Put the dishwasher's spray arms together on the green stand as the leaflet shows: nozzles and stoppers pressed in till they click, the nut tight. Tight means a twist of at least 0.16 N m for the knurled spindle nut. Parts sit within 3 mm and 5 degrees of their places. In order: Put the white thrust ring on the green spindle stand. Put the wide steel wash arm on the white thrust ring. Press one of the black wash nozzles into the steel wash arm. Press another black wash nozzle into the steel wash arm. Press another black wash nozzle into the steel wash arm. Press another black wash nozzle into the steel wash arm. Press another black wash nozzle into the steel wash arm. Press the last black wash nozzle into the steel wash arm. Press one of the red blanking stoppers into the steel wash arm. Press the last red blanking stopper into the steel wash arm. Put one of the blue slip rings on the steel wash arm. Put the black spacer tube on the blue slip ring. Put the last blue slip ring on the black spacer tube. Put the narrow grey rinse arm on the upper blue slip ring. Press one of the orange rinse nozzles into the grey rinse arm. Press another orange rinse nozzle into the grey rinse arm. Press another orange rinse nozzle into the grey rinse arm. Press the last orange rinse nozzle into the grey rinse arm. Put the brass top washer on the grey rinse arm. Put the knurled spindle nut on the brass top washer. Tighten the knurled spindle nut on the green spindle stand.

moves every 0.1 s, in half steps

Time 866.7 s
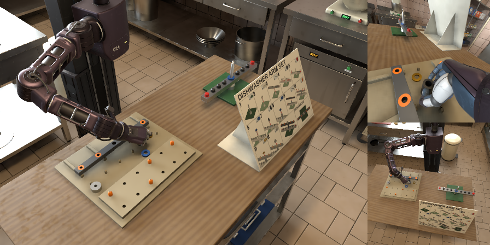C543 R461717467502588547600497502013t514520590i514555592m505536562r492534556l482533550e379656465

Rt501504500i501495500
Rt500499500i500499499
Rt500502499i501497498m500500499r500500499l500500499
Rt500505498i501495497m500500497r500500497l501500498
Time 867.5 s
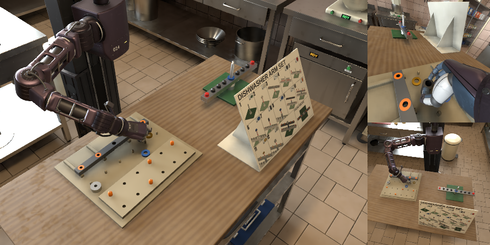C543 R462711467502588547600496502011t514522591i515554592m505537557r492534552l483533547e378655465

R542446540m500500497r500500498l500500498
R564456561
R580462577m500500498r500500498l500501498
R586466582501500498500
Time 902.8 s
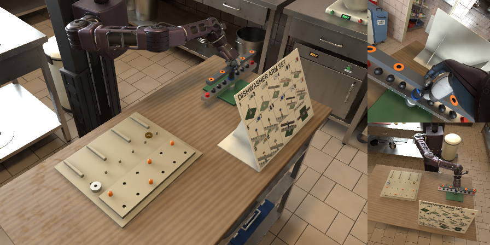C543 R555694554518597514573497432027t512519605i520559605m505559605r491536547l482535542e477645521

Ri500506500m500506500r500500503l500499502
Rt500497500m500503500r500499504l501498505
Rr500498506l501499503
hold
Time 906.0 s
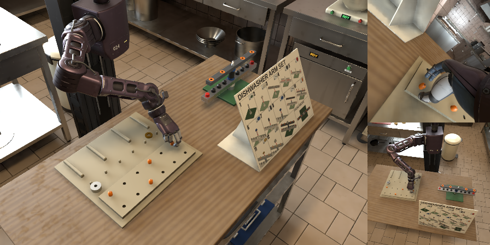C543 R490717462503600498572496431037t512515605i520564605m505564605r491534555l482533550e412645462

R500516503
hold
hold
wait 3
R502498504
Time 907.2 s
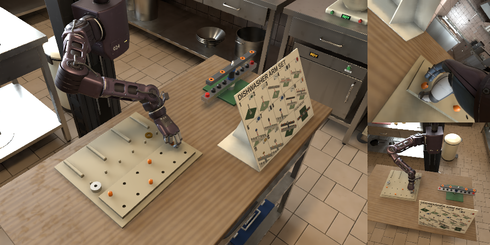C543 R491718462503600498572496431031t513517605i520561605m505561605r491534555l482533550e413646462

Rt500505500i500495500m500495500
Rt500505500i500494500m500495500
Rt500505500i500494500m500495500
Rt500505500i500494500m500495500
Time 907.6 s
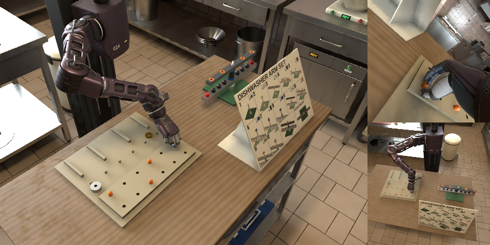C543 R491718462503600498572496431018t513523605i520554606m505555605r491534555l482533550e413646462

Rt500505500i500494500m500495500
Rt500505500i500494500m500495500
Rt500505500i500494500m500495500
Ri500495500m500495500
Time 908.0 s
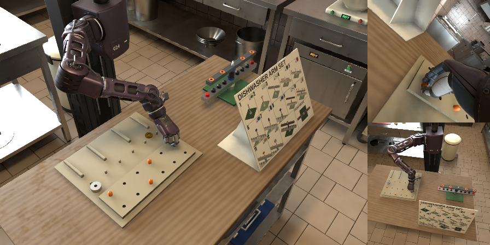C543 R491718462503600498572496431009t513527605i521549606m505549605r491534555l482533550e413646462

Rt500500499i500499499m500495500
Rt501508498i499495498m500498499
Rt502516495i498492497m499496497r500500498l500500498
Rt502519494m499495496l501500498
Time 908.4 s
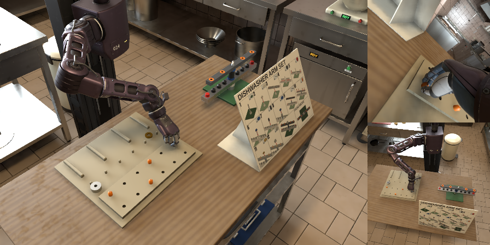C543 R491718462503600498572496431006t512529605i521548606m505548605r491534554l482533549e413646462

Rt502517494i498491497r500500497
R498494503m500493497l501501498
R499476504i497490496r500500498
R503456510t502516494m500492497r500500498l500500498
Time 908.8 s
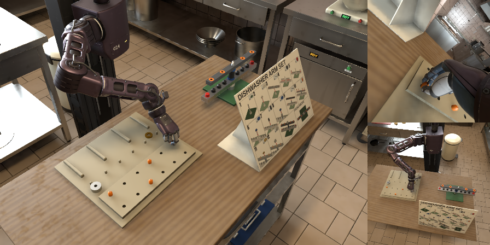C543 R490716462503600498572496431006t512530605i521548606m505548605r492534552l483534547e413645462

R520444537i497489496r500500498l500500498
R538442567t502517494r500500498
R553444590m499492496r500500498l500500498e569468520
R559450597t502518493r500501498e579464527
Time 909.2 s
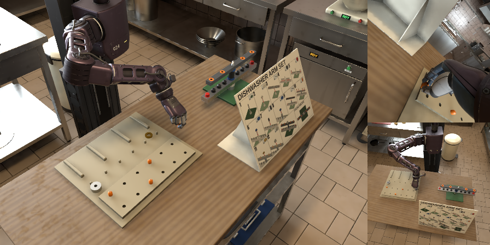C543 R498705476503600497572496431005t512530605i521547606m505548605r492534549l482534544e420640464

R557452598t503520492i497489495m499491495l500501499e580464533
R556450597t503521491i497488495m500490495r500501499l500501499e581462541
R556450600r500501499e585446556
R558450601l500501499e585432571
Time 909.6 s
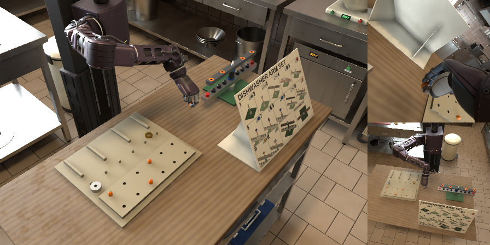C543 R510695495503600497572496431005t512530604i521547606m505548605r492535548l482535543e437631473

R557450598r500501499e577434578
R557450598e570438585
R554452596e561448586
R554452596e555450594
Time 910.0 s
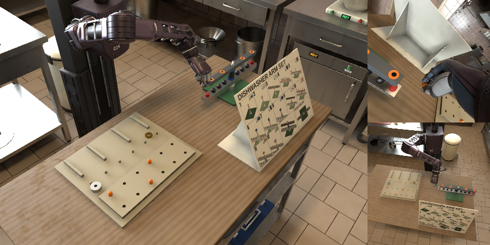C543 R522685514503600497572496431005t512530604i521547606m505548605r492536547l482535543e452619490

R550462588e547466586
R543478578e541488569
R525504548e529506538
R510524520
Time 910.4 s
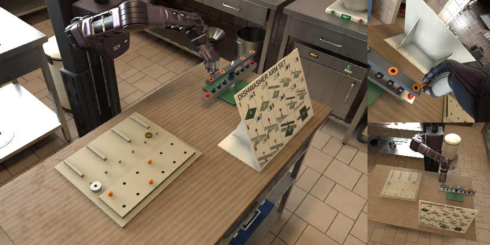C543 R529683526502600497572496431005t512530604i521547606m505548605r492536547l482535543e460615503

R502522504
hold
hold
hold
hold
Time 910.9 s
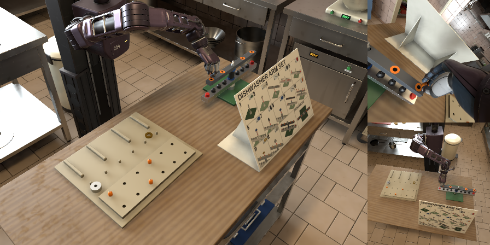C543 R529685526503600498572496431005t512530604i521547606m505548605r492536547l482535543e462617504

R496506502497500498500
R495510504495500496500t504520492i497487495
R495516504499500494500
R498516503504498495500
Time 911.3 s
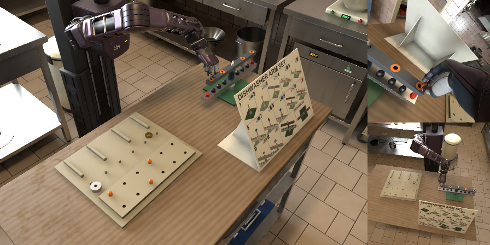C543 R529687526505600496572494431004t512530604i521547606m505548605r492536547l482535543e462617504

R500512503504500495500
R504506505502500497500
hold
hold
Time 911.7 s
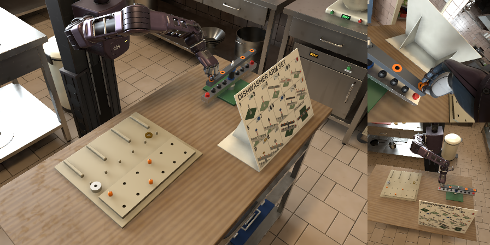C543 R530689527507600498572493431004t512530604i522547606m505548605r492536547l482535543e462619503

hold
hold
hold
R499506502504500495500
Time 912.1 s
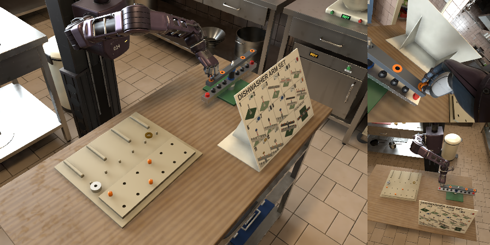C543 R530689527507600498572493431004t512530604i522547606m505548605r492536547l482535543e462619503

R498512503507500493500t504520492i495487494
R498520503506500495500
R499522504504500498500
R499526504
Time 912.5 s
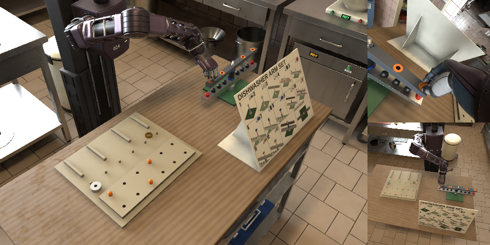C543 R530692527511599502572493431005t513530604i519548606m505548605r492536547l482535543e462621501

R499526504
R500522503
R500514503
R500498503499500502500
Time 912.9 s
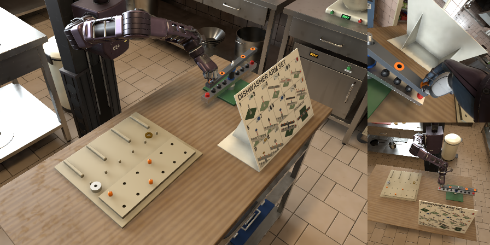C543 R529693527511599502572493431005t513530604i519548606m505547605r492536547l482535543e463622501

R500490503498500503500e497486510
R503484502494500505500
R502480504491500509500
R501478506489500509500
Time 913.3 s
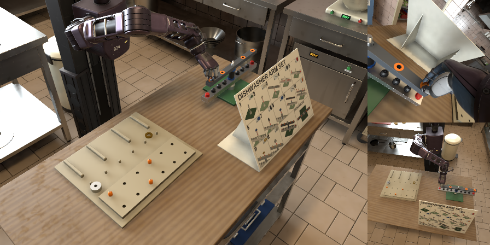C543 R530691527508600499572494431005t513530604i519548606m505547605r492536547l482535543e463619504

R501482506490500507500
R500492503t502520492m500491495
R499500502499500502500
hold
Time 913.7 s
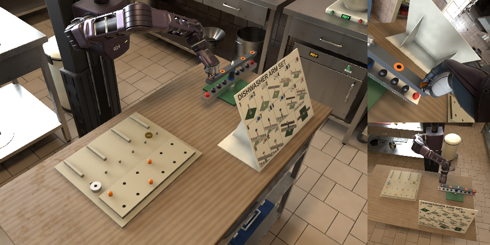C543 R530689528504600495572493431006t513530604i519548606m505548605r492536547l482535543e464618506

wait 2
Rt501510497i500492498m500495498
Rt500501500i500499500m500499500
Rt500498500i499502500m500502500
Rt500496500i499504500m500504500
Rt500492499i500511499m500510499r500500501l500500501
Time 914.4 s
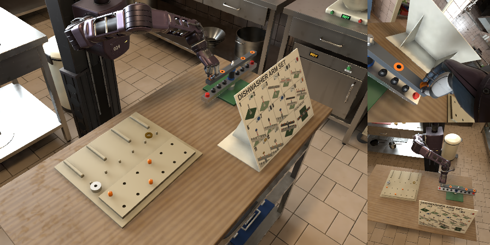C543 R530689528504600495572493431011t513527605i519551606m505550605r492536547l482535543e464618506

Rt500492500m500510500r500499504l501497503
Rt500496500i500505499m500505500r500499503l500499503
Rr500499505l500499505
Ri501499500r500499504
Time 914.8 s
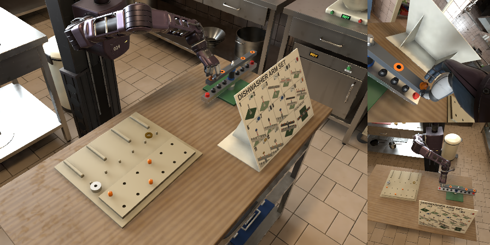C543 R530689528504600495572493431025t513520605i519559605m505558605r492535551l482534546e463618506

Ri501499500r500499504l501499503
R499486502l501499502
R497466498l500500501
R484462478l500500501
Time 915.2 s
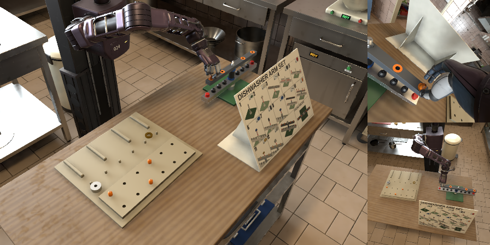C543 R530686527504600495572493431025t513521605i520558605m505558605r492534555l482533550e463617505

R460480449
R443502422e445484433
R434514410e436490424
R432520409502500501500e431498425
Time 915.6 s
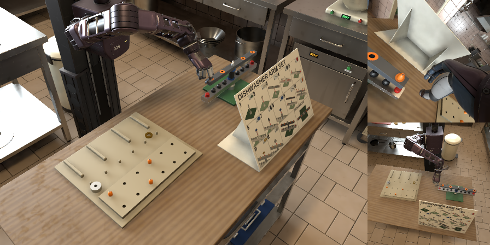C543 R520685513505600495572493431025t513521605i520558605m505558605r492534555l482533550e452614493

R434520410e427506427
R432522409e423512429
R432520409e418526429
R434520410e409544425
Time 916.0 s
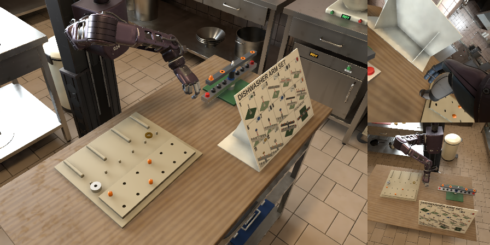C543 R506689495504600496572494431025t513521605i520558605m505558605r492534555l482533550e437617479

R435520409e401560426
R435520409e398558439
R432520409e391558449
R434520410502500501500e393564460
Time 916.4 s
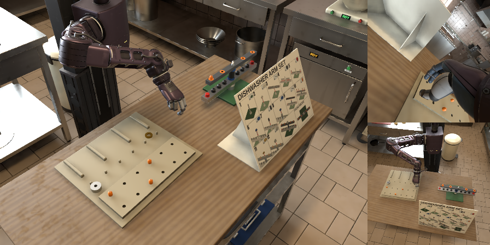C543 R493694476504600496572494431025t513521605i520558605m505558605r492534555l482533550e416628466

R434520410e395566471
R433522408e397564482
R432520409e401554493
R433520408
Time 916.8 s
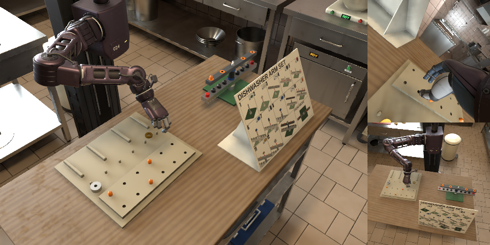C543 R480698458504600497573495431025t513521605i520558605m505558605r492534555l482533550e396640462

R435518409
R434520410
R434520410
R434520410
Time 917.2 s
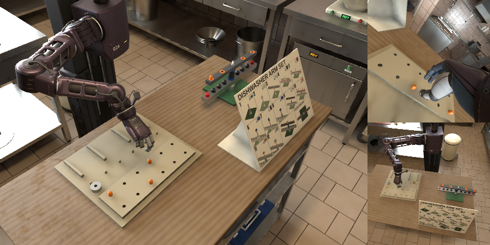C543 R466702439504600497573495431025t513521605i520558605m505558605r492534555l482533550e381647464

R433520408500502500500
R435520409
R435520409499500502500
R438520411499500502500
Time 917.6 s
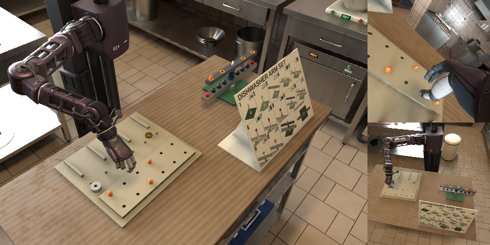C543 R453706421504600497572496431025t513521605i520558605m505558605r492534555l482533550e375650466

R440520415
R450524432
R466532455
R484538478
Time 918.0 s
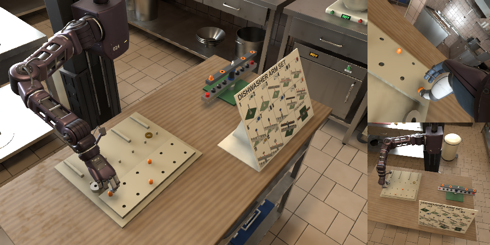C543 R443712406503600498572496431025t513521605i520558605m505558605r492534555l482533550e375651466

R496542492
R500532500
R500516503
hold
